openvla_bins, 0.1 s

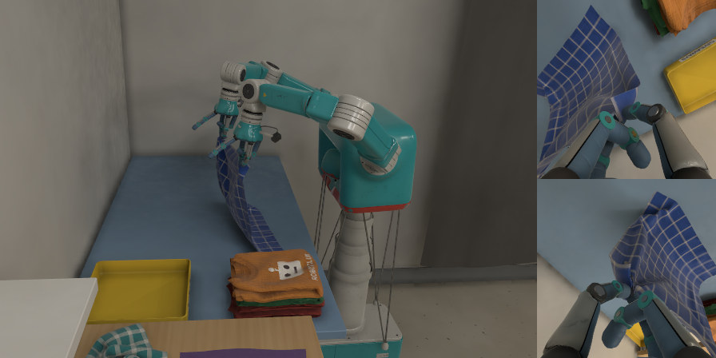R -160 -152 1634, -20 92 32, 31 37 -87, 0, tips 0 -3 120, -17 0 79, 0 9 123, -98 0 106. L -75 -45 1383, -20 92 33, 31 38 -87, 0, tips 0 3 119, -17 0 79, 0 -9 123, -98 0 106. Base. Camera 786, 4 -92 -38

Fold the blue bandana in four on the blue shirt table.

137 119 128 129 129 125 0 128 128 128 128 128 128 128 128 128 128 128 128 137 119 127 129 129 124 0 128 128 128 128 128 128 128 128 128 128 128 128 128 128 128
